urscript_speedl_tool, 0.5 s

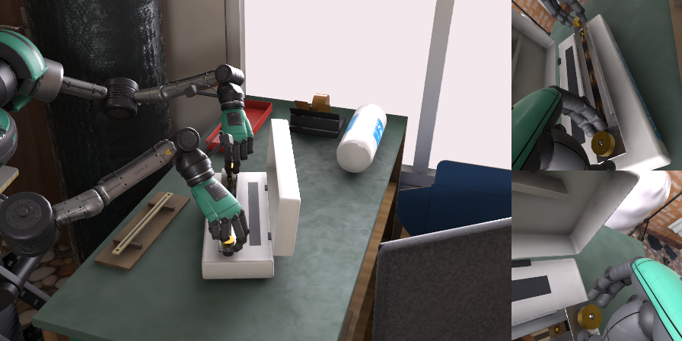R -63 759 1016, 0 100 1, 72 1 -69, 35, tips 15 22 124, 23 72 126, 6 72 125, -10 40 66, -21 39 59. L -69 760 1331, -1 100 0, -17 0 99, 35, tips 15 -22 124, 23 -71 125, 6 -72 125, -10 -40 66, -21 -40 59. Base. Camera 847, 0 50 86, 100 1 0

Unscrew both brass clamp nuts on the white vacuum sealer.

speedl(in_tool([-0.003, -0.002, 0.002, -0.01, -0.01, 0.87]), a=5) # right
rq_move(194) # right
set_thumb([0.000, 0.000, 0.000]) # right
set_index([0.000, -0.019, 0.000]) # right
set_middle([0.000, -0.013, 0.000]) # right
set_ring([0.000, 0.000, 0.000]) # right
set_little([0.000, 0.000, 0.000]) # right
speedl(in_tool([0.000, 0.000, 0.002, 0.01, 0.00, 0.87]), a=5) # left
rq_move(203) # left
set_thumb([0.000, -0.014, 0.000]) # left
set_index([0.000, 0.005, 0.000]) # left
set_middle([0.000, 0.013, 0.000]) # left
set_ring([0.000, 0.000, 0.000]) # left
set_little([0.002, 0.002, 0.002]) # left
set_base([0.000, 0.000, 0.000])
